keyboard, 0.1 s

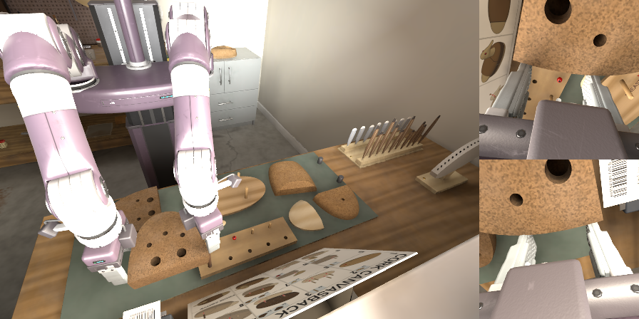R -233 488 213, -1 100 -1, 21 0 -98, 60. L -61 488 282, 2 100 2, -52 0 86, 61. Base. Camera 644, 3 65 76, 100 -4 0

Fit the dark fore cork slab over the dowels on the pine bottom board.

R> d1 x1 L> d1 x1
